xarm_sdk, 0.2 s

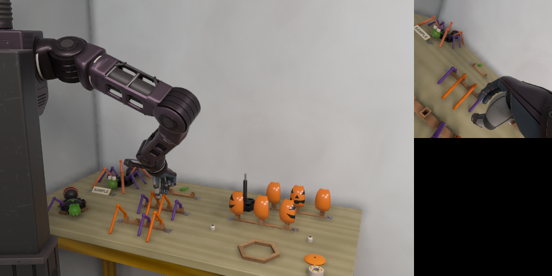R 258 -368 109, 7 1 -100, 92 -38 7, 27, tips 13 20 104, 20 59 105, 6 59 105, -8 34 55, -18 33 50. Base. Camera -1008 -462 611, 97 -4 -24, -4 -100 0
arm.set_servo_cartesian([258.1, -367.9, 108.9, 176.3, -2.1, 67.9])
arm.set_gripper_position(283)
arm.move_thumb(12.9, 19.7, 104.4)
arm.move_index(20.0, 59.0, 105.4)
arm.move_middle(5.5, 59.3, 105.3)
arm.move_ring(-8.0, 34.0, 55.4)
arm.move_little(-17.5, 32.5, 50.1)
base.move(0.0, 0.0, 0.0)

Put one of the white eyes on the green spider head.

arm.set_servo_cartesian([243.7, -423.0, 101.9, 177.1, -1.3, 59.6])
arm.set_gripper_position(285)
arm.move_thumb(12.8, 19.8, 104.4)
arm.move_index(20.0, 58.9, 105.4)
arm.move_middle(5.5, 59.4, 105.3)
arm.move_little(-17.7, 33.0, 49.6)
